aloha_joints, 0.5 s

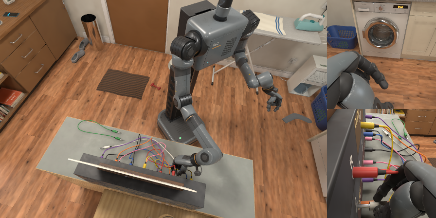R joints 17 8 10 76 -33 -108 155, 484 -481 111, 28 -40 -87, -92 -38 -12, 0, tips 15 38 123, 24 58 125, 6 44 70, -13 41 62. L joints -13 25 -26 125 -19 -80 115, 482 240 167, 48 -30 -83, -35 -93 14, 12, tips 17 -27 123, 25 -66 125, 6 -44 75, -13 -40 67. Torso joints 797. Base. Camera 594 -684 1076, -43 31 -85, 52 85 5
[-0.220, 0.436, -0.461, 2.190, -0.337, -1.403, 2.000, 0.12, 0.017, -0.027, 0.123, 0.025, -0.066, 0.125, 0.006, -0.044, 0.075, -0.013, -0.040, 0.067, 0.304, 0.135, 0.178, 1.320, -0.569, -1.884, 2.699, 0.00, 0.015, 0.038, 0.123, 0.024, 0.058, 0.125, 0.006, 0.044, 0.070, -0.013, 0.041, 0.062, 0.797, 0.000, 0.000, 0.000]

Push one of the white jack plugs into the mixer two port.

[-0.220, 0.437, -0.460, 2.190, -0.337, -1.403, 2.000, 0.12, 0.017, -0.026, 0.123, 0.025, -0.066, 0.125, 0.006, -0.044, 0.074, -0.013, -0.040, 0.067, 0.308, 0.137, 0.177, 1.313, -0.567, -1.885, 2.694, 0.08, 0.017, 0.030, 0.124, 0.025, 0.063, 0.125, 0.006, 0.044, 0.074, -0.013, 0.041, 0.067, 0.797, 0.000, 0.000, 0.000]
